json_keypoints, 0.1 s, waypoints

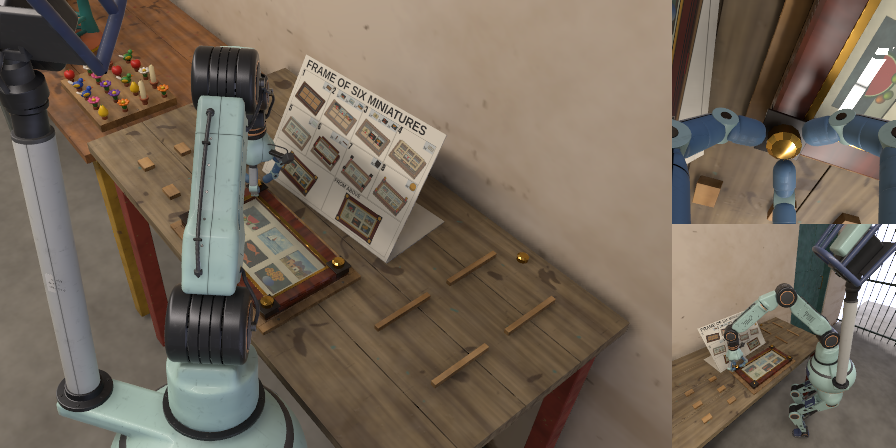R 504 155 43, 0 1 -100, -73 68 1, 31, tips 0 -24 133, 20 12 133, -20 12 133. Base. Camera -608 -363 1075, 70 20 -69, 29 -96 1
{"arm": {"points": [503.7, 153.4, 162.5, 522.6, 137.2, 42.4, 485.2, 171.9, 42.6], "thumb": [0.0, -23.5, 132.6], "index": [20.3, 11.6, 132.8], "middle": [-20.2, 12.0, 132.5]}, "base": [0.0, 0.0, 0.000]}

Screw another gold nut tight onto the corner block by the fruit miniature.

{"arm": {"points": [503.4, 153.1, 161.5, 529.1, 151.8, 41.5, 478.6, 156.9, 41.4], "thumb": [0.0, -23.4, 132.2], "index": [20.5, 11.8, 132.9], "middle": [-20.3, 12.0, 132.6]}, "base": [0.4, 0.0, 0.000]}
